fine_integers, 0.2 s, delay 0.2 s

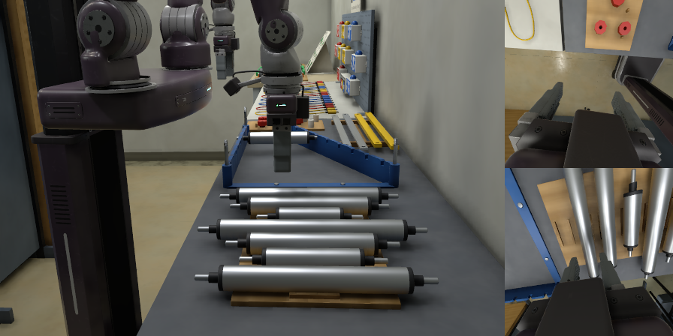R 365 -210 90, 0 0 -100, 12 -99 0, 40. L 67 547 170, 0 0 -100, 0 -100 0, 94. Base. Camera 489 -1042 325, -20 94 -28, 98 20 -3
36488,-21024,9008,31349,1889,-46,4008,6732,54680,16969,31395,-2,-2,9400,0,0,0

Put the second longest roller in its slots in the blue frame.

40762,-20538,4351,31352,1889,-13,4007,6837,54679,16964,31398,-1,-13,9400,-5,4,1
